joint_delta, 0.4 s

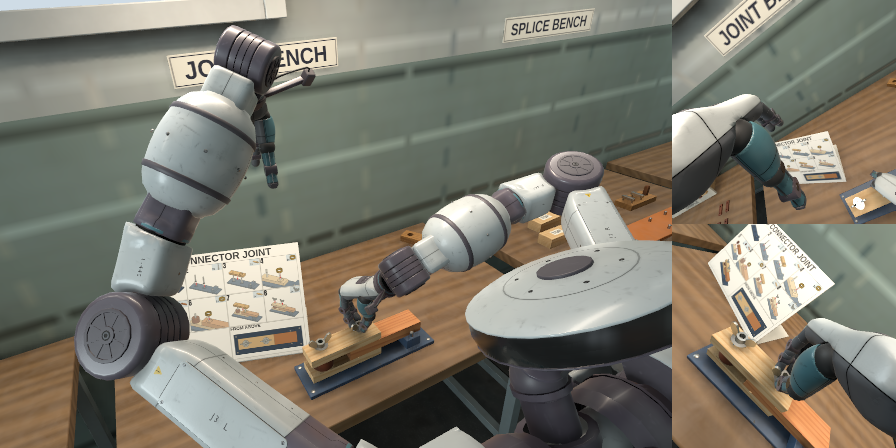R joints 146 35 -107 130 60 -72 86, 627 21 989, 9 -3 -100, 96 28 8, 10, tips 22 44 153, 33 71 154, 9 77 154. L joints 142 36 -53 90 74 -115 45, 720 182 1407, 0 0 -100, -100 0 0, 119, tips 21 14 152, 30 -130 154, 6 -130 154. Torso joints 348. Base. Camera -76 387 1702, 80 -37 -48, -45 -89 -7

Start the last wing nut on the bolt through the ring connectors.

R509502510498517496491491t498511497i500498499m500491496 B500500500
